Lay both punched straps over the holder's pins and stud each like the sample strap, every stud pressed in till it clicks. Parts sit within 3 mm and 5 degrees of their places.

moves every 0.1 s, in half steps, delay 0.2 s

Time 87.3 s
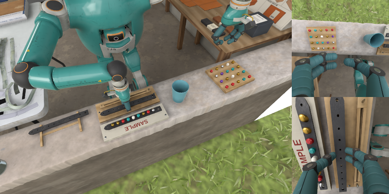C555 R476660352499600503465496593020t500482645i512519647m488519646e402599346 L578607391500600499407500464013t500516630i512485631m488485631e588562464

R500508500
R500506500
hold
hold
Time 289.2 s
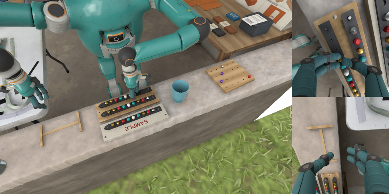C555 R391639346501600501464499593033t500475645i512524646m488524647e335566393 L483660369500600500494500400001t500511630i512492631m488492632e553598399

hold
L500512502
L500518502
L501520502
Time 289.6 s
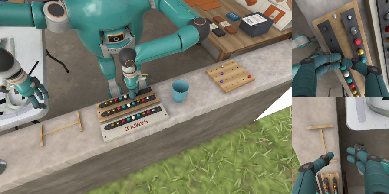C555 R391639346501600501464499593033t500475645i512524646m488524647e335566393 L483661369500600500494500400001t500511630i512493630m488493631e552598399

L500520502
L500520500
hold
hold
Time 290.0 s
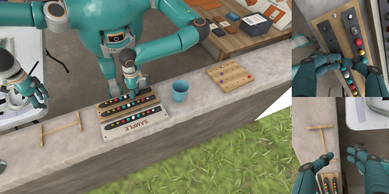C555 R391639346501600501464499593033t500475645i512524646m488524647e335566392 L483662369499600500494500400000t500511629i512493629m488493629e553599399

L500508500
L500500500i500501501
L500498500t500499500i500499501m500499501
Lt500503500i500495501m500496500
Lt500505500i500493501m500493500
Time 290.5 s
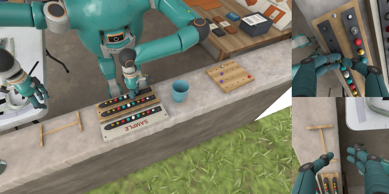C555 R391639346501600501464499593033t500475645i512524646m488524647e335566392 L483661369500600500494500400000t500510630i512493630m488493631e552598399

Lt500505500i500492500m500493500
Li500493501m500493501
Lm500496500
Li500499500m500499500
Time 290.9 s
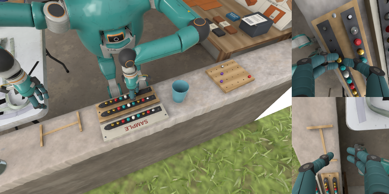C555 R391639346501600501464499593033t500475645i512524646m488524647e335566392 L483661369500600500494500400011t500515630i512487630m488487630e552598399

L500498500
L500492500i500501500m500501500
L502482500
L508472502
L518464504
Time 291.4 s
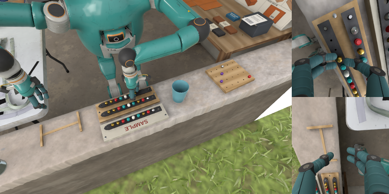C555 R391639346501600501464499593033t500475645i512524646m488524647e335566393 L483661369500600500494500400014t500516629i512485631m488485630e552598399

L535460508
L555460511
L572458515500502500500
L586458521500504500500
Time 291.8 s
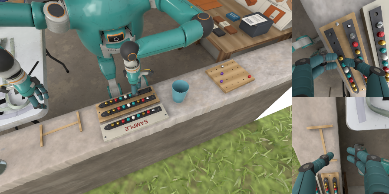C555 R391639346501600501464499593033t500475645i512524646m488524647e335566393 L488653371500600500494500400013t500516629i512485631m488485630e557594401

L591462522502504500500
L596466521502504500500
L596468519500504498500e559474572
L598474519500504498500e554470577
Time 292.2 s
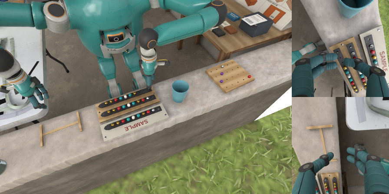C555 R391639346501600501464499593033t500475645i512524646m488524647e335566393 L506644375499600500492500400013t500516629i512485631m488485630e571588413

L600480520502504500500e545480577
L601486518502506500500
L603498517500506500500
L603504517500506498500
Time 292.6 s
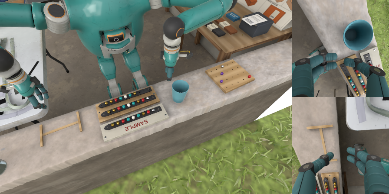C555 R391638346501600501464499593033t500475645i512524646m488524647e335566393 L528638379499600500488500401013t500516629i512485631m488485630e583583430

L602512514500506498500
L602518514500506500500
L602518514500508500500
L602516514500510498500
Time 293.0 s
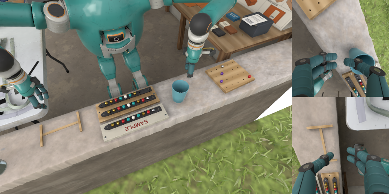C555 R391639346501600501464499593033t500475645i512524646m488524647e335566393 L551639382500600500484500401013t500516629i512485631m488485630e590582447

L601514516500508498500
L601510518500508500500
L601508516500506500500
L601508516498504500500e500488525
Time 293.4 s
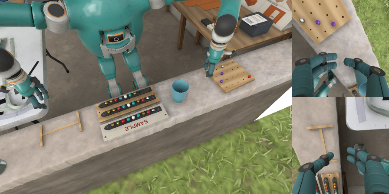C555 R391639346501600501464499593033t500475645i512524646m488524647e335566393 L574643385500600500478500403013t500516629i512485631m488485630e592582458

L603510517499504498500e500490516
L602510514500504498500e501502506
L602514514
L594518512
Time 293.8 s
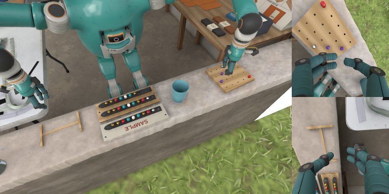C555 R391639346501600501464499593033t500475645i512524646m488524647e335566393 L596644389500600500474500404013t500516629i512485631m488485630e592580464

L584518510
L576520510
L564522507499502498500
L550522506
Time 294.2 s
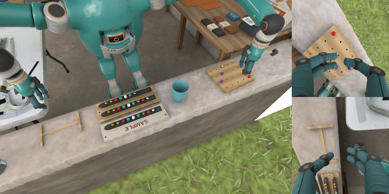C555 R391639346501600501464499593033t500475645i512524646m488524647e335566393 L617648392499600500473500404013t500516629i512485631m488485630e593583462

L534524504
L522524501
L510520500
L504512501
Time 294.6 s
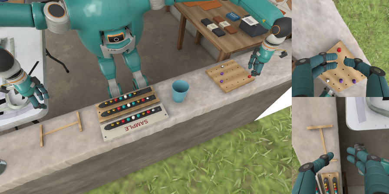C555 R391639346501600501464499593033t500475645i512524646m488524647e335566393 L629653393500600500472500404013t500516629i512485631m488485630e593587458

L500506500500500500500
hold
hold
hold
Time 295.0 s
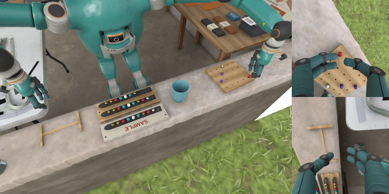C555 R391639346501600501464499593033t500475645i512524646m488524647e335567393 L630656393500600500472500404013t500516629i512485631m488485630e593588457

hold
L500508500
L500518498
L500524498
L500526500
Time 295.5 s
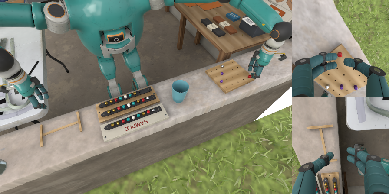C555 R391639346501600501464499593033t500475645i512524646m488524647e335567393 L630658393500600500472500404013t500516629i512485631m488485630e593588457

L500522502
L500514500t500496500i500504500m500504500
L500508500t500495500i500505500m500505500
L500506500i500505500m500505500
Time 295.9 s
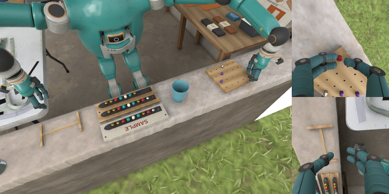C555 R391639346501600501464499593033t500475645i512524646m488524647e335567393 L630663393500600500472500404013t500516629i512485631m488485630e593590457

Lt500496500i500505500m500505500
Lt500497500i500505500m500505500
Lt500501500i500505500m500505500
Lt500500499i500501499m500501499
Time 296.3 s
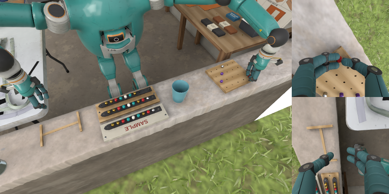C555 R391639346501600501464499593033t500475645i512524646m488524647e335567393 L630664393500600500472500404002t500511630i512491631m488491631e593591456

Lt500498498i500501498m500501498
L500500500t500496498i500502498m500502498
L500492500i500502499m500502499
L498484500
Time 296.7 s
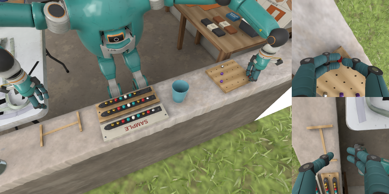C555 R391639346501600501464499593033t500475645i512524646m488524647e335567393 L630664393500600500472500404002t500511629i512492630m488492631e593591456

L494472499
L486460499
L466454498500498500500
L441454496
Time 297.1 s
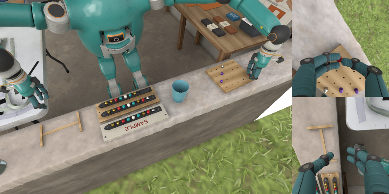C555 R391639346501600501464499593033t500475645i512524646m488524647e335567393 L629659393500600500472500404001t500511629i512492631m488492631e593590457

L424458492500496500500
L410464489500494500500
L404474489501494502500
L402480489501496502500
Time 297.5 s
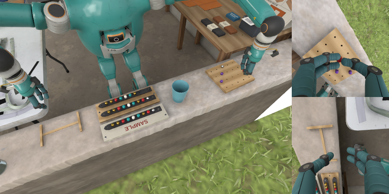C555 R391639346501600501464499593033t500475645i512524646m488524647e335567393 L615649391501600500474500403001t500511629i512492631m488492631e593584463

L400482488500496502500e498486500
L400484488500494502500e498490491
L400486488500494502500e498496483
L402488489502494500500e499502479
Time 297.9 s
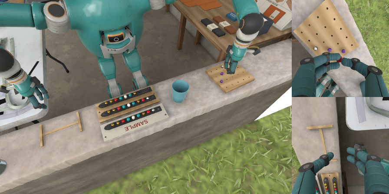C555 R391638346501600501464499593033t500475645i512524646m488524647e335566393 L593644389500600500478500402001t500511629i512492631m488492631e593581464

L402488489500494500500e497500470
L400488486500496502500
L400488486501496502500
L400488486501494502500
